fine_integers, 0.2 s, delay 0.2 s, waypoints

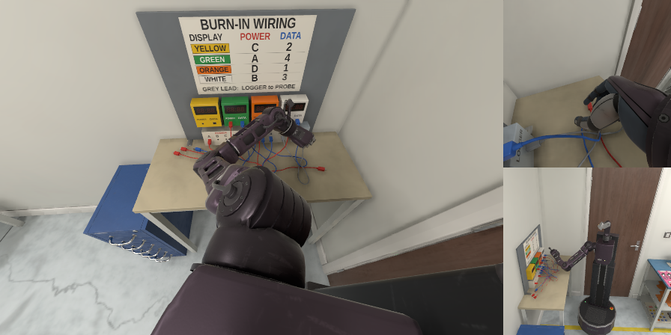R -48 -621 140, -31 -56 -77, -88 48 0, 15, tips 13 20 105, 13 59 106, 5 37 63, -8 34 56, -18 33 50. Base. Head -78 52. Camera 66 -77 608, 13 -60 -79, -98 -21 0
-4762,-62089,14021,12720,-21554,4676,1546,1290,1976,10467,1275,5871,10568,512,3692,6268,-837,3391,5560,-1793,3280,5012,0,0,0,-13604,9092

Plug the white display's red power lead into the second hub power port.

-8146,-59763,11409,9005,-23035,3326,1547,1304,1973,10465,1263,5874,10568,508,3699,6283,-841,3398,5516,-1772,3283,5018,-30,10,0,-13600,9092
